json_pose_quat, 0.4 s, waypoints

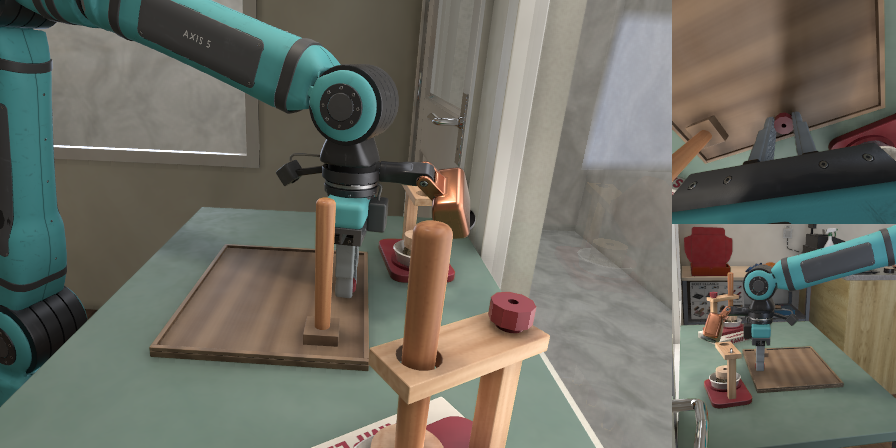R 660 -173 23, 0 0 -100, 9 100 0, 23. Camera 695 -722 299, -9 94 -34, 99 11 4
{"arm": {"position": [0.660, -0.173, 0.023], "rotation": [0.000, 0.045, 0.999, 0.000], "gripper": 0.023}}

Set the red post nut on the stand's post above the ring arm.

{"arm": {"position": [0.669, -0.164, 0.098], "rotation": [-0.001, -0.107, 0.994, 0.000], "gripper": 0.019}}
